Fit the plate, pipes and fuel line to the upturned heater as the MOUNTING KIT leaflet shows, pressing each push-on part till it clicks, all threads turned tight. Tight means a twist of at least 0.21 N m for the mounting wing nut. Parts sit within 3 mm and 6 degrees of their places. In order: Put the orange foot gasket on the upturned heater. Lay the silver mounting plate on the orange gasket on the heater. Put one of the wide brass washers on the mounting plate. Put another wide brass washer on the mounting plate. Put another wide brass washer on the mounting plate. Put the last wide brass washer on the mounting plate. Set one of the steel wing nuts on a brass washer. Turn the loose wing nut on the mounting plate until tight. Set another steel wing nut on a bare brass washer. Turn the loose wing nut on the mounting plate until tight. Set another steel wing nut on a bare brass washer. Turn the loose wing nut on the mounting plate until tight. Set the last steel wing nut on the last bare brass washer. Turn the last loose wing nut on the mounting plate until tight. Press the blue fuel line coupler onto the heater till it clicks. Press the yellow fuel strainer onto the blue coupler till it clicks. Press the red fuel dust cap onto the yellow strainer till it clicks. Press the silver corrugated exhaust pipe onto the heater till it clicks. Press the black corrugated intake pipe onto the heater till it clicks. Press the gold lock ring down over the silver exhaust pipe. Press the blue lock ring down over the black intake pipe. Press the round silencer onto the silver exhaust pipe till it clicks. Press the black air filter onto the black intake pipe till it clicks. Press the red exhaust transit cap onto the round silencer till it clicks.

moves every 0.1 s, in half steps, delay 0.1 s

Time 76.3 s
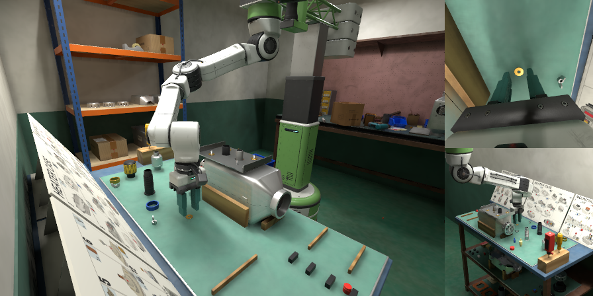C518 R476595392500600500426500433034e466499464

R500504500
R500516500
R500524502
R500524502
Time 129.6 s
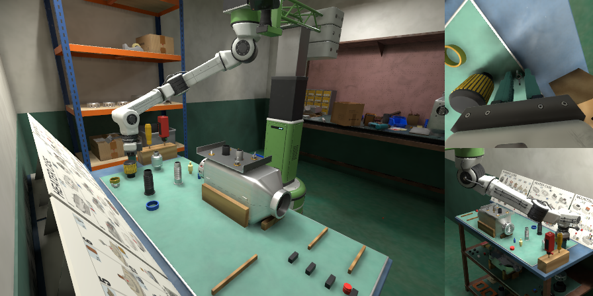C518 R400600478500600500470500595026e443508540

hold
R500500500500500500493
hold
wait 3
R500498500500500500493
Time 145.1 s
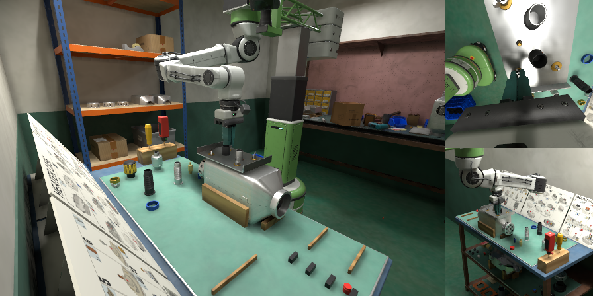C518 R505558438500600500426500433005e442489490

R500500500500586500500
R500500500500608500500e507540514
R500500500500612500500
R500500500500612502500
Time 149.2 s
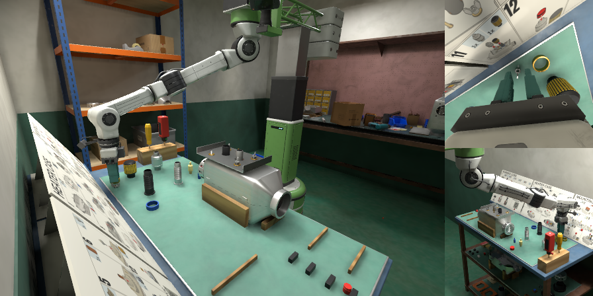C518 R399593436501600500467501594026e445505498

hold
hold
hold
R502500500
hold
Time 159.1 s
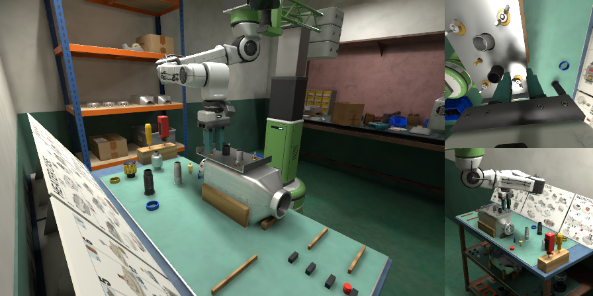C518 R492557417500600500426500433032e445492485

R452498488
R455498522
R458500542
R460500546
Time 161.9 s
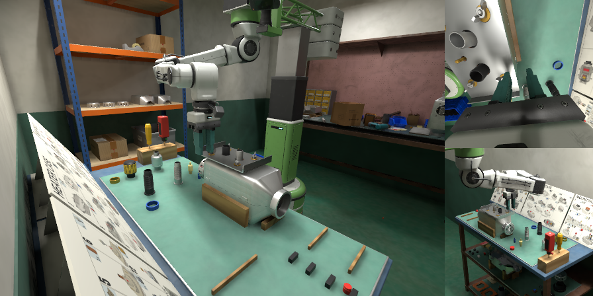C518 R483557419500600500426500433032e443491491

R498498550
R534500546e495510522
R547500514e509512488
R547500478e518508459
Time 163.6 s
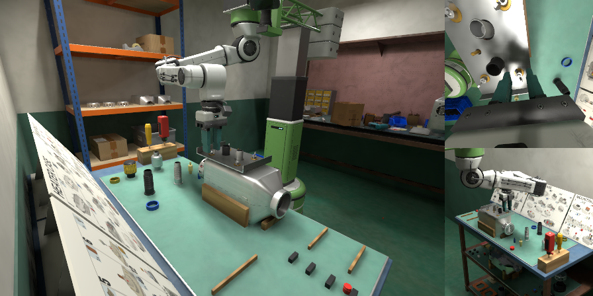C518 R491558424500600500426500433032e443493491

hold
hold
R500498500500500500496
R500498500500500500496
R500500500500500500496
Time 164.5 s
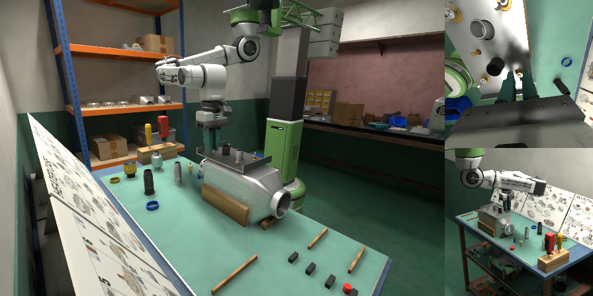C518 R491558424500600500426500433016e443493491

R500500500500500500496
R500500502500500500496
hold
R500500502500500500497
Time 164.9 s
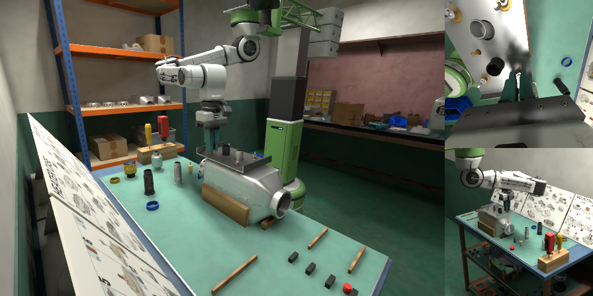C518 R491558424500600500426500433009e443493491

hold
R502500500500500500497
hold
hold
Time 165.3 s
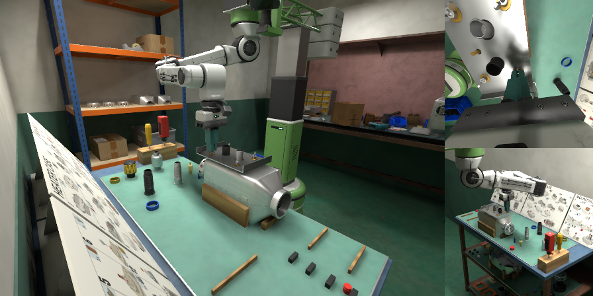C518 R491557424500600500426500433002e443493491

R500500500500506500500
R500500500500544500500
R500500500500586500506
R500500500500608500500e510534506
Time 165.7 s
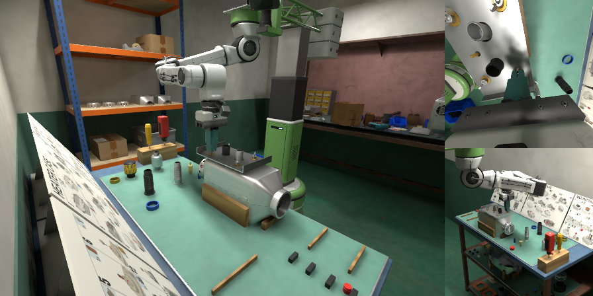C518 R491557424500600500413500450002e443495492

R500500500500612500500
R500500500500612500500
R500500500500604500500
R500500500500568500500
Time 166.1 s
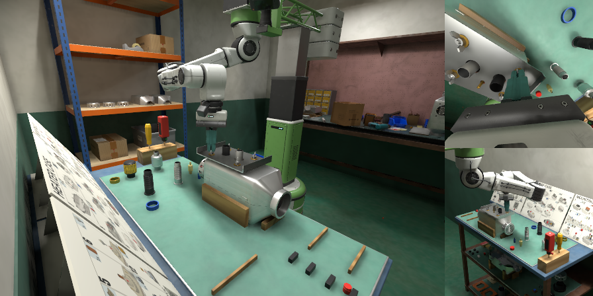C518 R491557424500600500404500527003e445501493

R500500500500528500506
hold
hold
hold
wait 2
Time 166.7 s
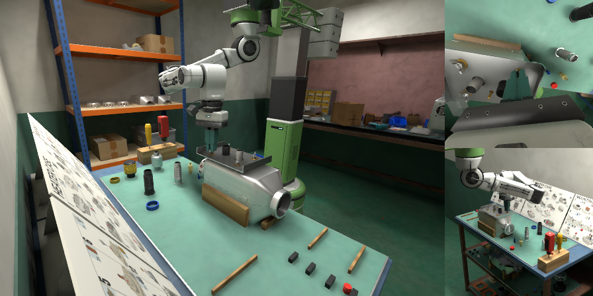C518 R491557424500600500411500545004e446502493

hold
hold
R500502500500502500521
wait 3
R500500502
hold
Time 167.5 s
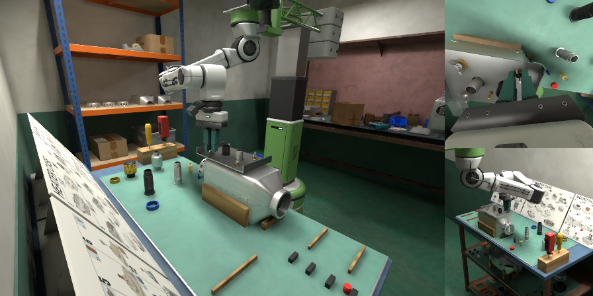C518 R491558424500600500411500546024e446502493

hold
hold
R500488500
R500466500e498492498
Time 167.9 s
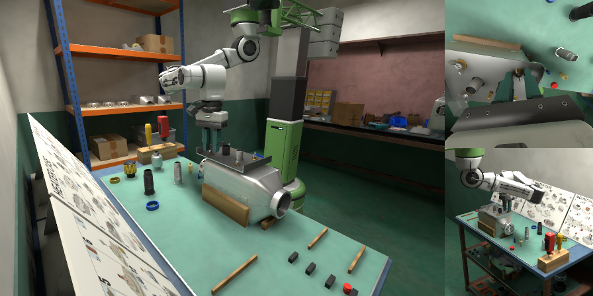C518 R491557424500600500411500546025e446502493

R500452500
R500450500
R500464500
R502482500
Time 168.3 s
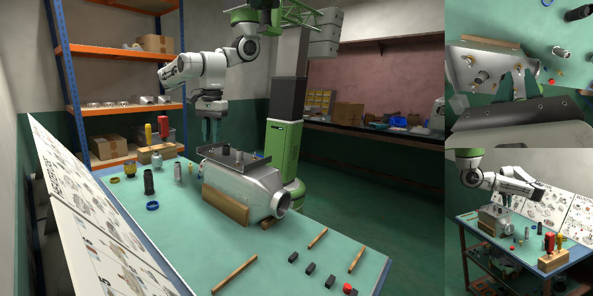C518 R490548424499600500411500546025e445498492

hold
hold
hold
B500501500
B499508500
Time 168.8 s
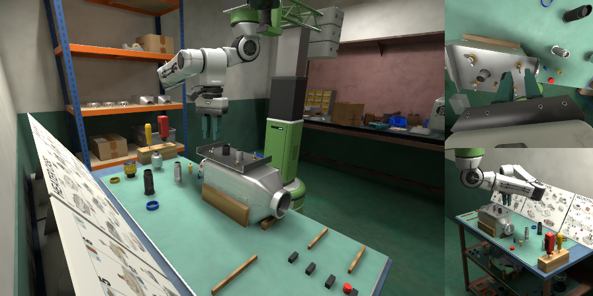C518 R491547424500600500411500546025e445498492

R500500500 B497517500
B495525500
B494533500
B493539499
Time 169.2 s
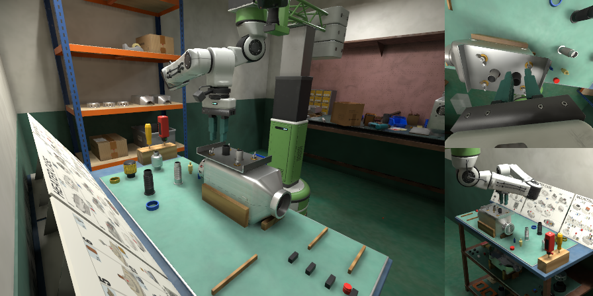C518 R499547417500600500411500546025e453498485

B492545499
B492549500
B491551500
B491551500
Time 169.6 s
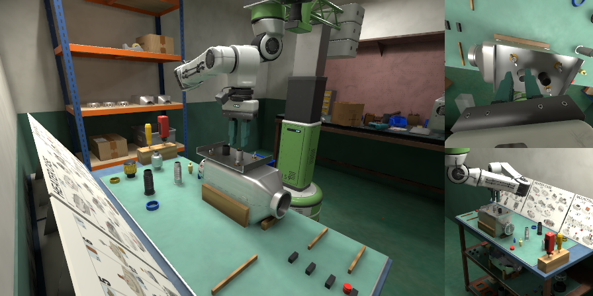C518 R516547404500600500411500546025e470498472

B491550500
B492547500
B493542499
B493537500
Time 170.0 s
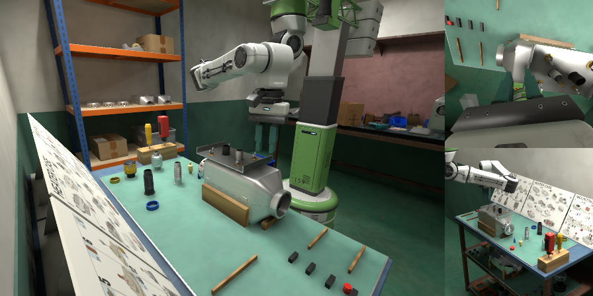C518 R533547391500600500411500547025e487498459

B495530500
B496521500
B498512500
hold
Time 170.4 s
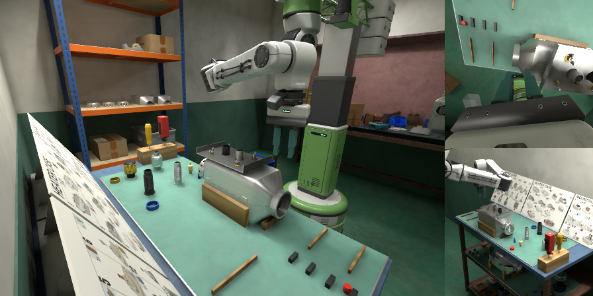C518 R541547385499600500412499547025e495498453

hold
hold
hold
hold
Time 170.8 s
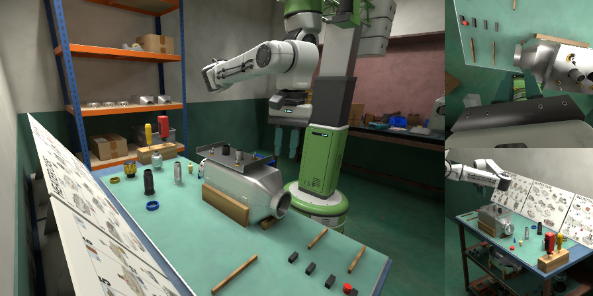C518 R541547385500600500411500547025e495498453

R489480514500510500500e483470511
R475464531500522500500e473456531
R452470554500538500500
R439490571500550500500e468484591
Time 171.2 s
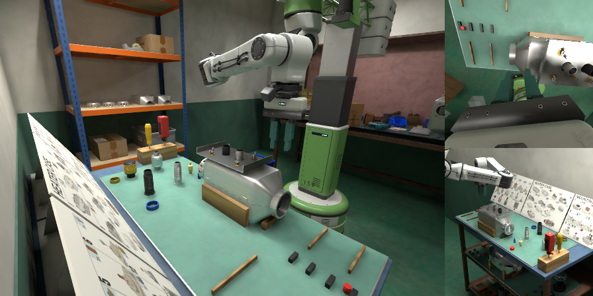C518 R535542391499600500420500560025e490492460

R426500585500554500500e467478611
R422498589500552500500
R420498592500550498500
R420500592500550498500
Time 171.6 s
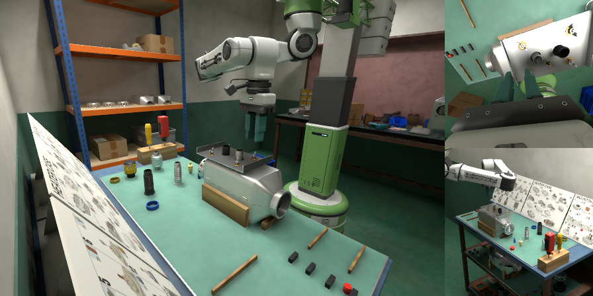C518 R519542410500600499448500586025e485490485

R420500592502552500500
R420500592502552500500
R418502592502554500500
R420506592500558500500e535512606
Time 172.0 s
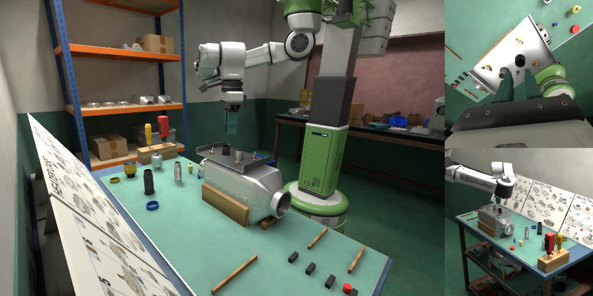C518 R502542430500600500485500599025e489490511

R422520589500564500500
R428540583500564500500
R439568571502558500500
R449588558502550500500
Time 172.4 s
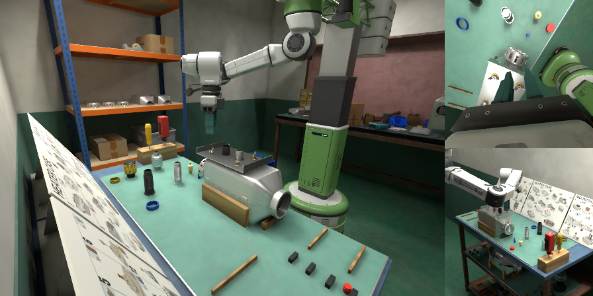C518 R486551447501600500530500595025e498496529

R460604544500546502500
R470610535500548502500
R475612529500548500500
R477608525500546500500e538562500
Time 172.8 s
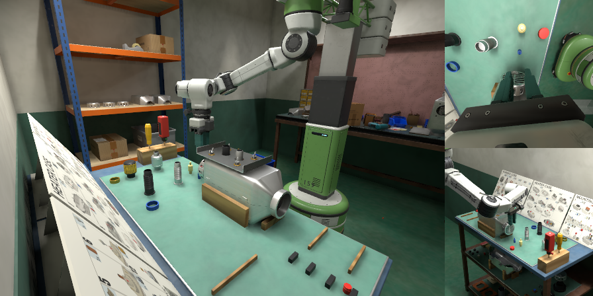C518 R479574455501600500561500579025e506508533

R483588519500534502500e532552495
R491564512500520502500
R496532506
R500510502
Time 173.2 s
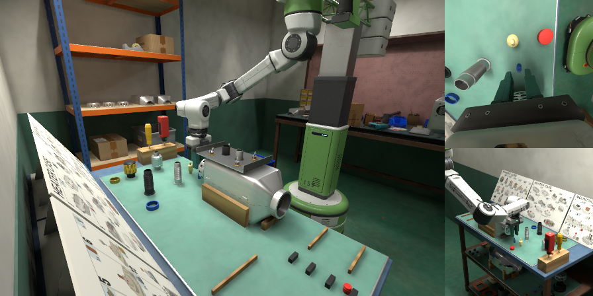C518 R477589458500600500574500567025e511516532

R500500500
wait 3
R502498498
hold
R502498498
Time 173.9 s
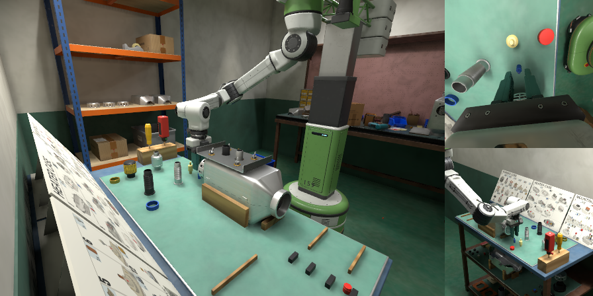C518 R477589458500600500574500567025e511516532

hold
hold
hold
R500516502
R500532502
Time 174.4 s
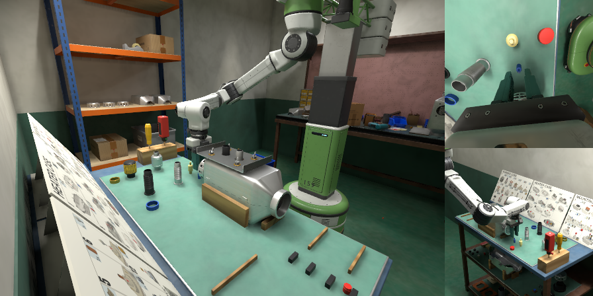C518 R477590458500600500574500567025e511517532

R500536502
R500528500
R500516500
hold
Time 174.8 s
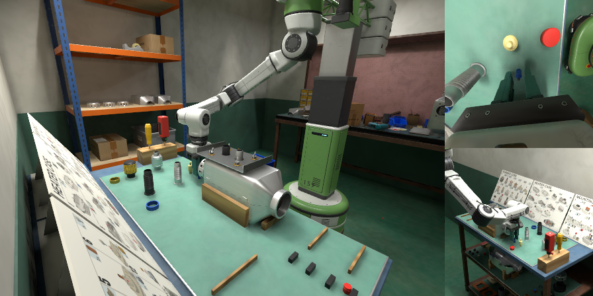C518 R477596458500600500574500567025e513519531

hold
hold
R500498500502500500474
hold
hold
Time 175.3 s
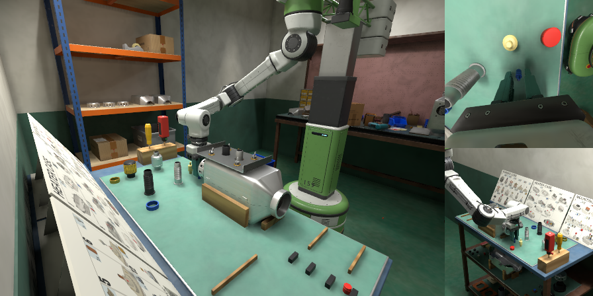C518 R477596458500600501574500567025e512519531

R500500502
hold
hold
hold
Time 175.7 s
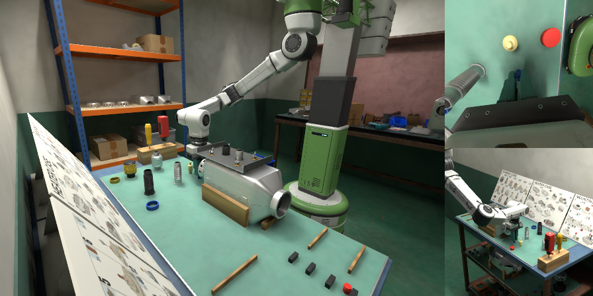C518 R477596458500600501574500567011e512519531

hold
R500492500
R500480500
R500462498
R502442496
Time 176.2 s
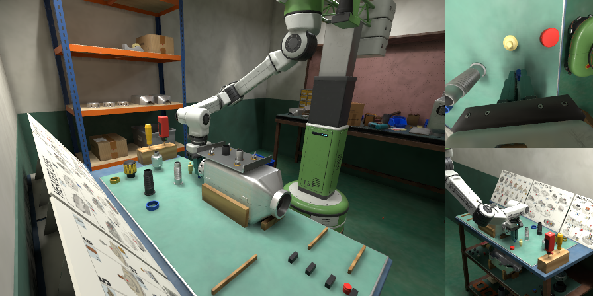C518 R477593458500600501574500567011e511517532

R508422492
R515402489
R519388483
R521384481
